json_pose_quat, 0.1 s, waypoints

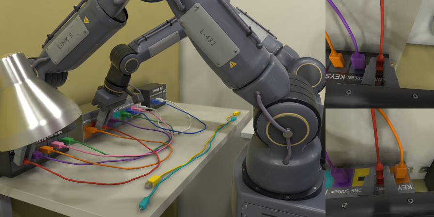R 596 42 50, 42 -1 -91, 0 100 -1, 12. L 600 335 49, 42 0 -91, 1 100 0, 12. Base. Camera -3 818 345, 43 -87 -25, -89 -45 0
{"right": {"position": [0.596, 0.042, 0.050], "rotation": [0.214, -0.001, 0.977, -0.003], "gripper": 0.012}, "left": {"position": [0.600, 0.335, 0.049], "rotation": [0.218, 0.003, 0.976, -0.002], "gripper": 0.012}, "base": [0.000, 0.000, 0.000]}

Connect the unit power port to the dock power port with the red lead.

{"right": {"position": [0.615, 0.041, 0.052], "rotation": [0.238, -0.001, 0.971, 0.001], "gripper": 0.000}, "left": {"position": [0.616, 0.334, 0.052], "rotation": [0.237, 0.003, 0.971, -0.002], "gripper": 0.000}}
